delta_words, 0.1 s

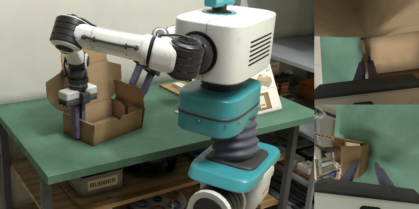R -60 619 1754, -33 80 -50, 53 60 60, 61. L -240 685 1534, 0 100 0, 67 0 75, 9. Base. Camera 707, 1 35 94, 100 -4 0

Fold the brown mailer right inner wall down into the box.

R left 16 down 5 near 21 tipnear 1 cw 2 tipleft 4 open 1 L right 1 down 4 tipaway 0 close 9 B500500500
